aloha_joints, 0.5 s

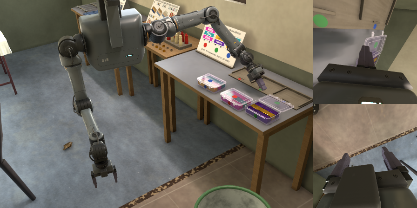R joints 8 -1 -6 80 8 -87 -2, 474 -210 662, 0 0 -100, 0 -100 0, 94. L joints 49 104 -116 74 25 17 17, 263 825 869, 71 20 -67, 65 19 74, 0. Torso joints 407. Base. Camera 1672 -225 1857, -81 22 -54, 30 95 -6
[0.854, 1.817, -2.032, 1.285, 0.443, 0.302, 0.304, 0.00, 0.134, -0.020, -0.100, 1.389, 0.131, -1.524, -0.030, 1.00, 0.407, 0.000, 0.000, 0.000]

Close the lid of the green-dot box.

[0.868, 1.630, -2.171, 1.093, 0.564, 0.261, 0.436, 0.00, 0.134, -0.020, -0.100, 1.390, 0.132, -1.524, -0.030, 1.00, 0.407, 0.000, 0.000, 0.000]
